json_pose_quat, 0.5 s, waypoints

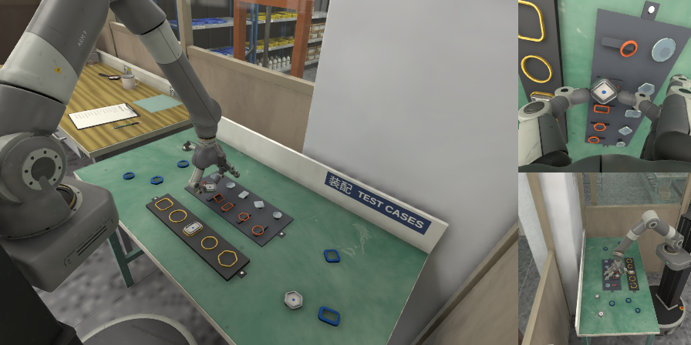R 510 -124 59, -1 -3 -100, 96 -29 -1, 44, tips 0 -36 158, 30 114 166, 0 31 160, -30 113 167. Base. Camera -180 -493 685, 78 22 -58, 31 -95 6
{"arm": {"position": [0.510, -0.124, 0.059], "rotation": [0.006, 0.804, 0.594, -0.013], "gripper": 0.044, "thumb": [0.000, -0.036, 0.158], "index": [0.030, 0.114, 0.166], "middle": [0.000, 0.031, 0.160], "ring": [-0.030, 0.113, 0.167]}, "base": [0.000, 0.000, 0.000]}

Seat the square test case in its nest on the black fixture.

{"arm": {"position": [0.446, -0.035, 0.058], "rotation": [0.002, 0.940, 0.339, -0.028], "gripper": 0.029, "thumb": [0.000, -0.034, 0.157], "middle": [0.000, 0.028, 0.158], "ring": [-0.030, 0.114, 0.166]}}
